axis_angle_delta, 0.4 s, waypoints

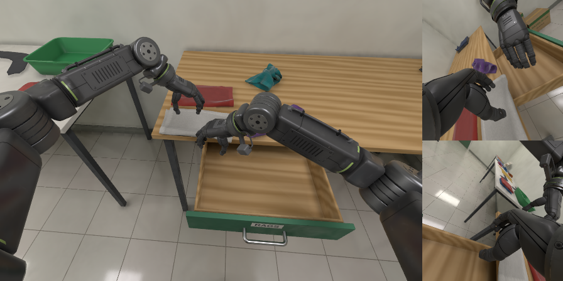R 492 29 892, 6 9 -99, 32 94 10, 50, tips 13 8 105, 18 70 105, 3 71 105, -10 71 102, -23 73 92. L 604 112 934, 0 0 -100, -15 99 0, 49, tips 12 -9 105, 18 -70 106, 4 -71 105, -10 -71 102, -23 -72 92. Base. Head 4 48. Camera 133 6 1329, 66 5 -75, 7 -100 0

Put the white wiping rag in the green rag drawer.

right position: 0.5 4.6 1.0; rotation: -0.33 0.17 0.93 16.1; thumb: 0.0 0.0 0.0; index: 0.0 0.0 0.0; middle: 0.0 0.0 0.0; ring: 0.0 0.0 0.0; little: 0.0 -0.1 0.0
left position: 0.1 -2.4 -2.7; rotation: -0.01 0.05 -1.00 4.8; gripper: 4.9; thumb: 0.0 0.0 0.0; index: 0.0 0.0 0.0; middle: 0.0 0.0 0.0; ring: 0.0 0.0 0.0; little: 0.0 0.0 0.0
base: 0.0 0.0 0.0
head: 0.0 0.1
